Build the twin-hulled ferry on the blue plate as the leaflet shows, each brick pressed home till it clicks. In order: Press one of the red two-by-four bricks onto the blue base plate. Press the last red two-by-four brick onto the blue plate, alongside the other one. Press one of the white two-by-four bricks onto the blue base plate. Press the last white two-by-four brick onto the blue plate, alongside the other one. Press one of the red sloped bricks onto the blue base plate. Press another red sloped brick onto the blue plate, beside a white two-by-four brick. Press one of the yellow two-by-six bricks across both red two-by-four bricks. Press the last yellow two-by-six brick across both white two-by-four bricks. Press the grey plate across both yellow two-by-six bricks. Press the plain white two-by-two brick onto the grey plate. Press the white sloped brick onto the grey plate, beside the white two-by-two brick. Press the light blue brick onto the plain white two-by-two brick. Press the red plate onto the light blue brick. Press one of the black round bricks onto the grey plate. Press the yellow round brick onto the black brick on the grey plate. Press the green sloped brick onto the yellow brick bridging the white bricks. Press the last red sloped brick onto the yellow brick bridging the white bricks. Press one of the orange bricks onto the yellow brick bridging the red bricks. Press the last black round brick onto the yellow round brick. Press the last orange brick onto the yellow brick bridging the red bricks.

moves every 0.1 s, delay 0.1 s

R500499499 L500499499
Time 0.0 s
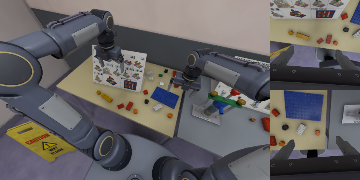C554 R563619332500600500594500465110e580535260 L469597357500600500594500466110e437533286

R500498499 L500497499
R500493499e500493501 L500492499e500493500
R500486499e500485501 L500486499e500485500
R500479499e500480500 L500480499e500480500
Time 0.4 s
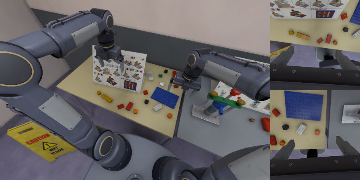C554 R563619332500600500594500465110e580536260 L469597357500600500594500466110e438534285

R500475498e500479499 L500475498e500480500
R500474499e500479499 L500474499e500480500
R500476499e500479500 L500476499e500479501
R500479499e500480501 L500479499e501479501
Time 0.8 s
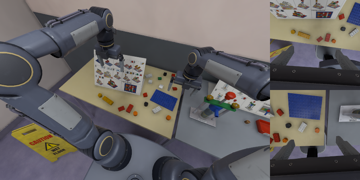C554 R563617332500600500594500465110e580536259 L469595357500600500594500466110e437535285

R500480499e500480501 L500480499e501480500
R500480499e500480501 L501480499e500480500
R500480499e500480501 L500480498e500480501
R500480499e500480501 L500479498e500480500
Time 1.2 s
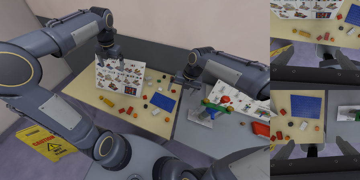C554 R563617332500600500594500465110e580536259 L469595357500600500594500466110e438534285

R500479499e500480500 L500479499e500480500
R500480499e500480501 L500480499e500480501
R500479499e500480500 L500479499e500479501
R500482499e500480501 L500481499e500480501
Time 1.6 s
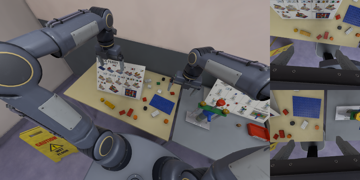C554 R563618332500600500594500465110e580536259 L469595357500600500594500466110e437534285

R500487499e500481502 L500487499e500481501
R500494498e500490502 L500494499e500489501
R501498498
hold
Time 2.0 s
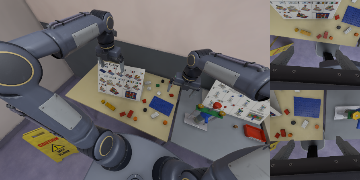C554 R563620332500600500594500465110e580535260 L469598357500600500594500466110e437533286

hold
hold
hold
B497507508
B492520524
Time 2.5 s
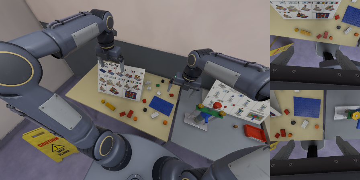C554 R563619332500600500594500465110e580535260 L469597357500600500594500466110e437533286

B486533539
B484539545
B486534539
B491521524
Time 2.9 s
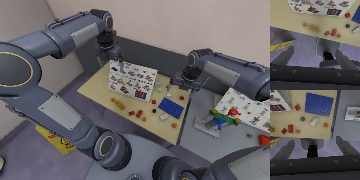C554 R562619332500600500594500465110e580535259 L469597357500600500594500466110e437533285

B500508511
B514505513
B528510524
B539517535
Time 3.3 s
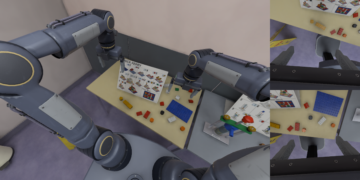C553 R563619332500600500594500465110e580535261 L470596358500600500594500466110e437533288

B543521539
B542520537
B532514528
B516507515
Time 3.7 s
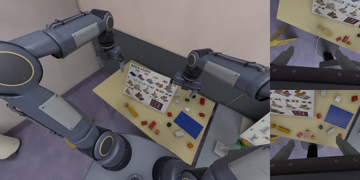C554 R563619332500600499594500465110e580535259 L469597357500600500594500466110e438533285

hold
hold
hold
hold
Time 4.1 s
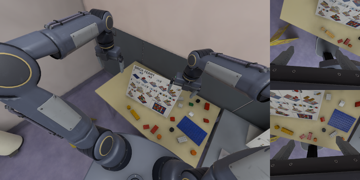C554 R563619331500600500594500465110e580535259 L469597357500600500594500466110e437533285

hold
hold
hold
hold
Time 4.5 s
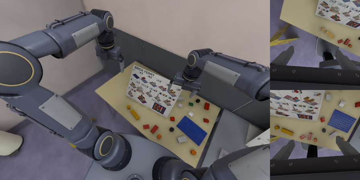C554 R563619332500600500594500465110e580535259 L469597357500600500594500466110e437533285

hold
R502501499500500500460
R509506501501500500460
R518513503501501500460
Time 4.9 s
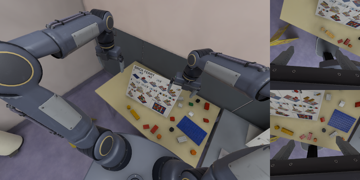C554 R563619332500600500594500465110e580535260 L469597357500600500594500466110e437533286

R529521506502502499460
R537526509502502499460
R540529509502501499467
R542531509503501499500
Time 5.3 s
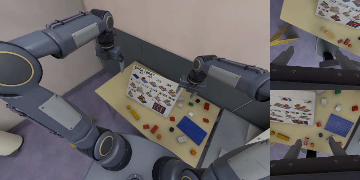C554 R575628335501600502593500463065e583537263 L469597357500600500594500466110e437533286

R543531509503502499500
R542529509502502499500
R541530510502501499500
R541530510503501499500
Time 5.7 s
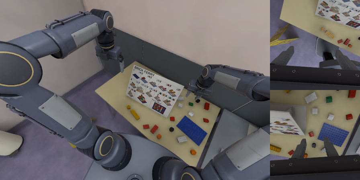C554 R593642340502600505592500461046e589543270 L469597357500600500594500466110e437533286

R542531509503502498500
R543531509503502498500
R541530509
R542530509502502499500
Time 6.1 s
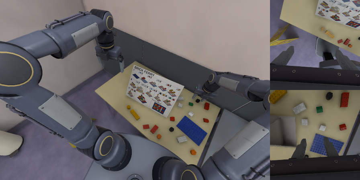C554 R611656344504600508591500459046e596552277 L469597357500600500594500466110e437533285

R542530510503502499500
R542530510503502499500
R541530510502501498500
R542531509502501498500
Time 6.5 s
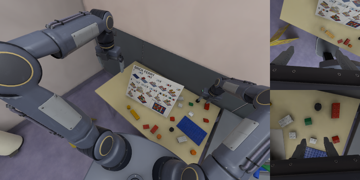C554 R630670349505599511590500457046e605564284 L469597357500600500594500466110e437533285

R540530509503502499500
R540529509503502499500
R536528509502501498500
R531528508502501498500
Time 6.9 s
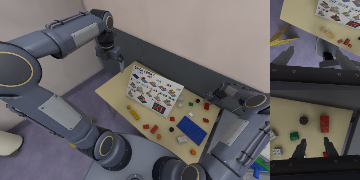C554 R648683354507599514589500455046e613581288 L469597357500600500594500466110e437533285

R520521505502502499500
R511514502502501499500
R504505501
hold
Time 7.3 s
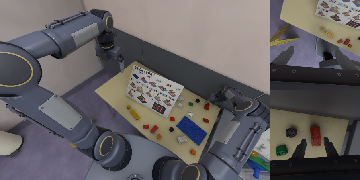C554 R658694356508598516588500453046e616595290 L469597357500600500594500466110e437533285

hold
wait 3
R499498499
hold
hold
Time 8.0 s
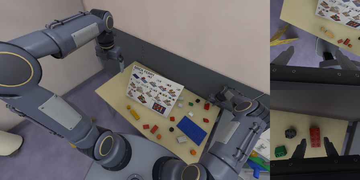C554 R658694356509598517588500453046e617595290 L469597357500600500594500466110e437533285

R499499499
hold
R499500499500501500500
R500507500
R501514501
R501517500
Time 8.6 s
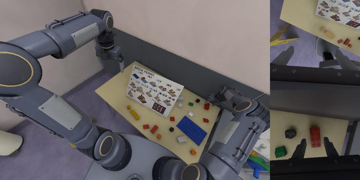C554 R658695357509598516588500453046e617596291 L469597357500600500594500466110e437533285

R500517499
R499513499
R499509499501501500475
R500505499
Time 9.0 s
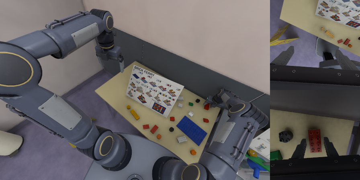C554 R658702357509598516588500453046e617602292 L469597357500600500594500466110e437533285

R500502499500500500500
hold
hold
hold
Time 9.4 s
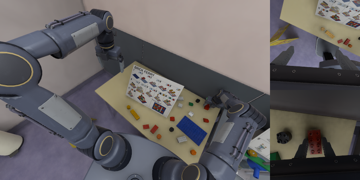C554 R659704357509598517588500452032e617604292 L469597357500600500594500466110e437533285

hold
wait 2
R497487498500497500500 L505508495500501500460
R493476495500492500500 L511517490499503500460
R481474487500484500500 L518526484498504501460
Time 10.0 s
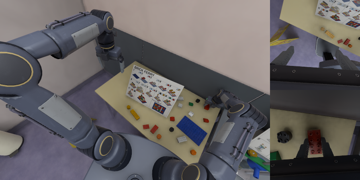C554 R658702356509598517589500454031e617601291 L470598356500600500594500465110e437533285

R468479478500477500500 L523534481498504501460
R459487472500474500500 L525537479499504501460
R455495469500473500500 L525538479499504500473
R453500468499473501500 L526538479498504500500
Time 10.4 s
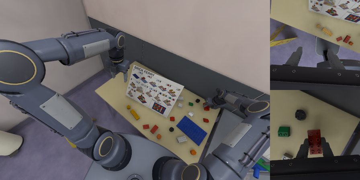C554 R646693348504598519599500483031e618584284 L480613349498600497591501460059e438533288

R452501467499473501500 L526538479498504501500
R452502467500472500500 L526538479498504501500
R452502467500472500500 L527539478498504500500
R456503469499473501500 L526538479499504500500
